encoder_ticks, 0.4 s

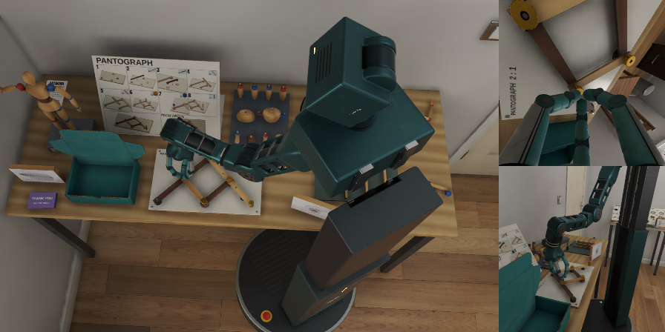R joints -35 24 65 -15 -86 -103, 406 265 870, -32 27 -91, -68 60 42, 6, tips 0 -11 153, 10 6 153, -9 5 153. Torso joints 812. Base. Camera -245 355 2328, 36 -19 -92, -48 -88 0
1650,2317,2793,1877,1069,873,6,0,-11,153,10,6,153,-9,5,153,812,0,0,2048

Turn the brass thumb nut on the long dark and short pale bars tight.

1643,2413,2618,1991,1221,341,0,0,-5,151,3,2,150,-2,1,150,812,0,0,2048
